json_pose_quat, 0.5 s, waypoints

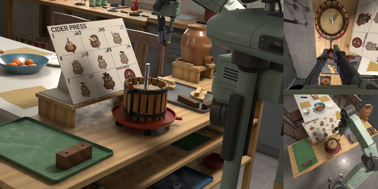R 704 -176 327, -1 -1 -100, 98 22 -1, 15. Base. Camera -509 1033 657, 70 -64 -31, -65 -75 8
{"arm": {"position": [0.704, -0.176, 0.327], "rotation": [0.003, -0.625, -0.780, 0.008], "gripper": 0.015}, "base": [0.000, 0.000, 0.000]}

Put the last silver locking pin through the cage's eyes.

{"arm": {"position": [0.705, -0.174, 0.253], "rotation": [0.002, -0.626, -0.780, 0.003], "gripper": 0.000}}
